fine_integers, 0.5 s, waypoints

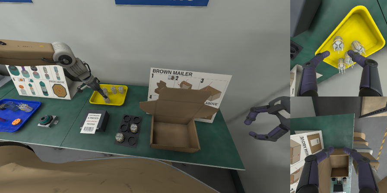R 293 -330 248, 0 0 -100, -100 0 0, 24, tips 0 -21 146, 0 20 147. L 434 370 93, 17 -13 -98, 61 79 0, 47, tips 0 32 146, 0 -32 146. Base. Head 12 52. Camera 93 16 590, 60 13 -79, 21 -98 0
29293,-33035,24755,-22139,22236,-24,2403,0,-2076,14613,0,1987,14663,43431,36974,9327,9545,27806,-955,4731,0,3229,14569,0,-3162,14624,0,0,0,2089,9078

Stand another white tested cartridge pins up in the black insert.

29307,-33035,24755,-22139,22234,-31,2455,0,-2096,14592,0,2022,14673,43382,36908,6501,9394,27852,-989,4754,0,3228,14568,0,-3224,14621,4,-21,0,2076,9057
